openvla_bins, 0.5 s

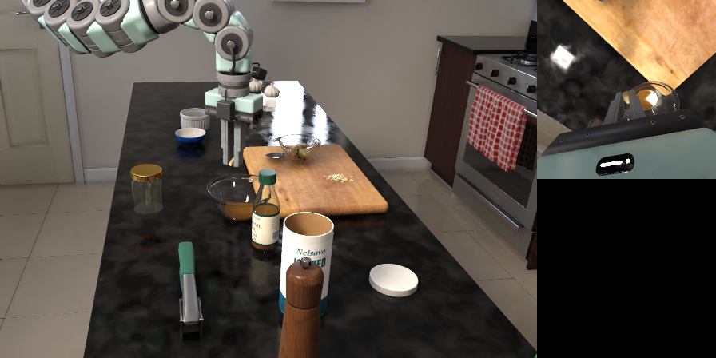R -75 -43 1165, -4 91 42, 90 21 -37, 14. Base. Camera 1454, 4 -91 -41

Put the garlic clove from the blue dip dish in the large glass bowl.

145 144 88 127 149 138 26 128 128 128
